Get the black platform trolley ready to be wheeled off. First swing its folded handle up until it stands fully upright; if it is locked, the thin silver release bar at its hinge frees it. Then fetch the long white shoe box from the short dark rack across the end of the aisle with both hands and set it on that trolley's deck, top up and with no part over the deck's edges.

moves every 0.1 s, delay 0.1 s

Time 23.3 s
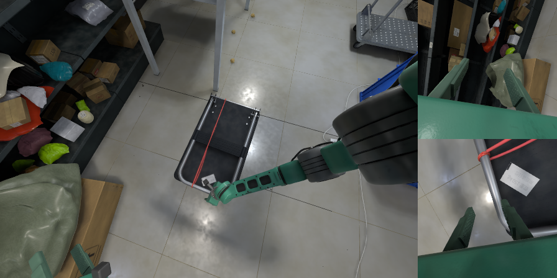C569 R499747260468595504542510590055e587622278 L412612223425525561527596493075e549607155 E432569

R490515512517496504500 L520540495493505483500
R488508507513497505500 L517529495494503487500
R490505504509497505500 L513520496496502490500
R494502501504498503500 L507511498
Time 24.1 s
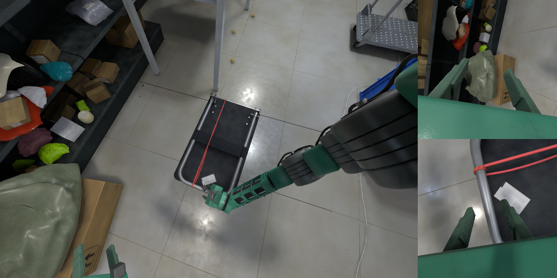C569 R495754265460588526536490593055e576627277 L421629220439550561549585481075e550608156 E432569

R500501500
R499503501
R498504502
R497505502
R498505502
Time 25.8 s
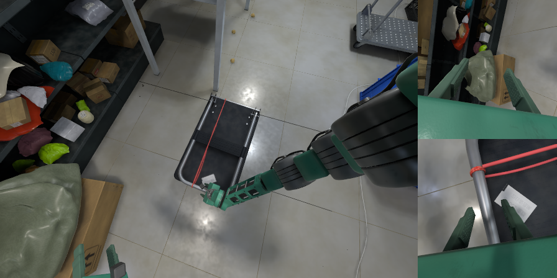C569 R491761267460588525536490593055e569630273 L421629220439550561549585481075e550608156 E432569

R499506502
R498505501
R499506501
R498506501
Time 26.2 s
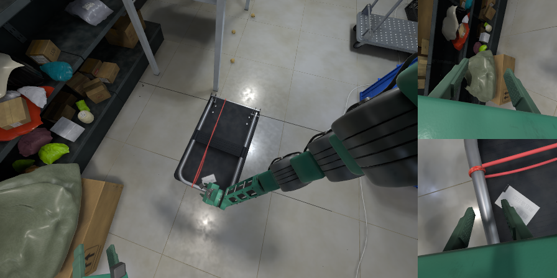C569 R490763268460588525536490593055e566630272 L421629220439550561549585481075e550608156 E432569

R498505501
R499505501
R499506501
R499506501
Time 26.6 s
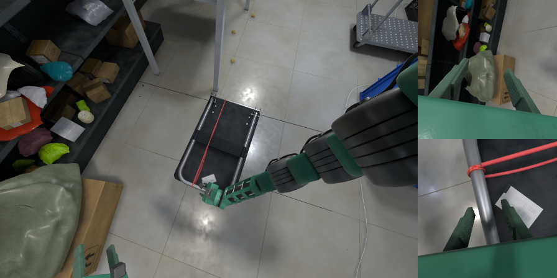C569 R490766268460588525536490593055e564631271 L421629220439550561549585481075e550608156 E432569

R498506501
R498506501
R498505501
R500500500
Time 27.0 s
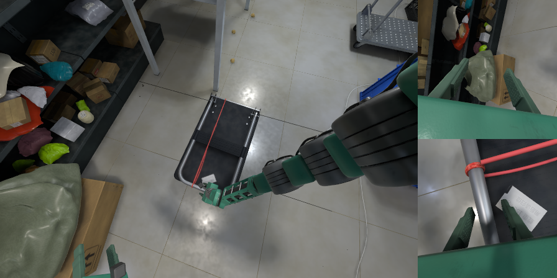C569 R489768269460588526536490593055e560631270 L421629220439550561549585481075e550608156 E432569

hold
hold
hold
hold
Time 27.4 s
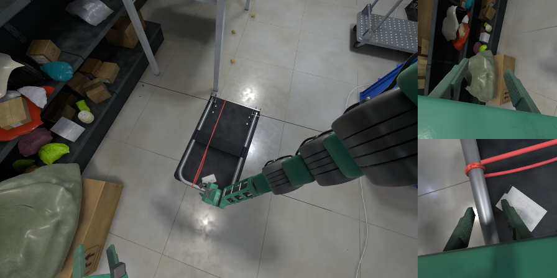C569 R489768269460588526536490593055e560631270 L421629220439550561549585480075e550608156 E432569

hold
R500500500501499501460
R500499500501499501460
R500499500500500500460
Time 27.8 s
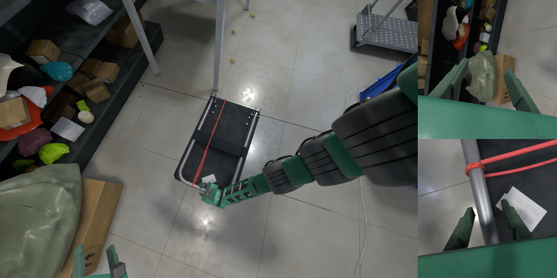C569 R489768269459588526536489593055e560631270 L421629220439550561549585481075e550608156 E432569

hold
R500500500500500500460
R500500500500500500460
hold
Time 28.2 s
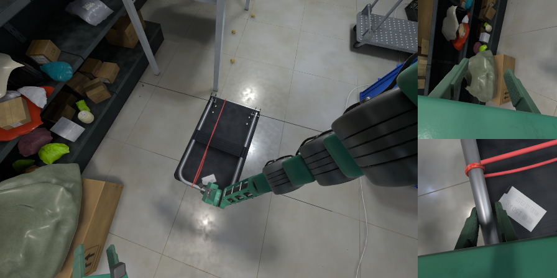C569 R489768269459588526536490593028e561631270 L421629220439550561549585481075e551608156 E432569

hold
hold
hold
hold
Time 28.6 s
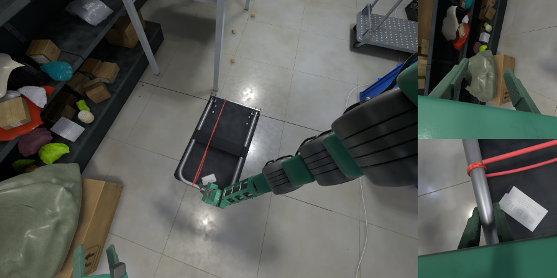C569 R489768269459588526536490593025e560631270 L421629220439550561549585480075e550608156 E432569

R501492501
R501482501
R501473502
R502468503502500499500
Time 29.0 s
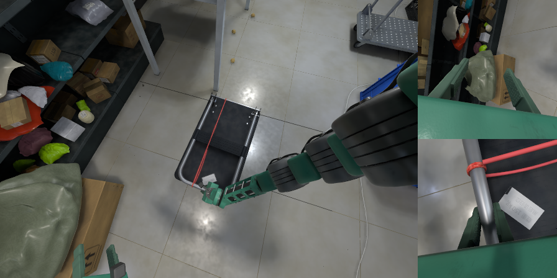C569 R489764269459588524536492593024e565631271 L421629220439550561549585480075e551608156 E432569

R503461504
R503458505
R503453506
R504449508
